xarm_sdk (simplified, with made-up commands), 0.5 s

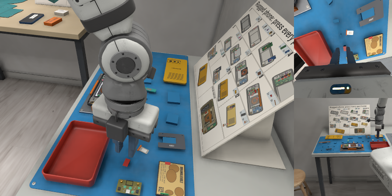R 523 -46 49, -2 0 -100, 86 -51 -2, 19. Camera 502 -311 407, 17 75 -64, 98 -18 5
arm.set_servo_cartesian([522.6, -46.5, 49.5, -179.1, 0.2, 59.3])
arm.set_gripper_position(150)

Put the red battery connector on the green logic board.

arm.set_servo_cartesian([523.7, -53.4, 30.4, -179.6, 0.4, 61.3])
